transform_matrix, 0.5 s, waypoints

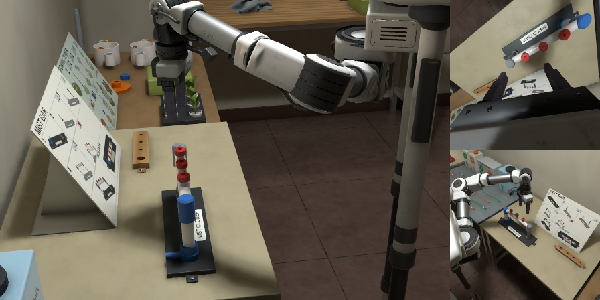R 626 196 276, 0 -1 -100, -8 100 -1, 77. Base. Camera 206 1382 803, 23 -86 -45, -97 -24 -3
matrix: -0.997 -0.076 -0.001 0.626 -0.076 0.997 -0.007 0.196 0.002 -0.007 -1.000 0.276; gripper: 0.077
base: 0.000 0.000 0.000

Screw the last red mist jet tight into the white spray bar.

done
